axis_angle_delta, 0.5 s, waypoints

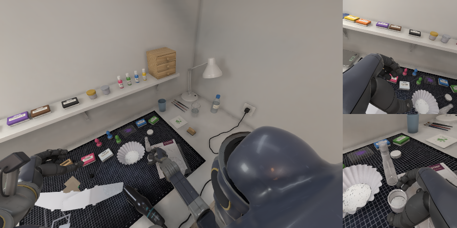R 479 -195 39, 51 43 -74, 64 -77 0, 58, tips 15 10 124, 24 84 125, 6 83 125, -10 40 66, -21 39 60. L 443 75 392, 36 -63 -69, -89 -45 -4, 58, tips 15 -10 124, 21 -83 126, 4 -83 125, -12 -84 122, -27 -86 109. Camera 98 -52 765, 58 -45 -68, -61 -79 0

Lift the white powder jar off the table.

right position: 0.0 0.0 0.0; rotation: -0.28 -0.66 -0.70 0.2; gripper: 4.1; thumb: 0.0 0.8 0.0; index: 0.0 -1.0 0.0; middle: 0.0 -1.0 0.0; ring: 0.0 0.0 0.0; little: 0.1 0.0 0.0
left position: 0.0 0.0 0.0; gripper: 5.9; thumb: 0.0 0.0 0.0; index: 0.0 0.0 0.0; middle: 0.0 0.0 0.0; little: 0.0 0.0 0.0
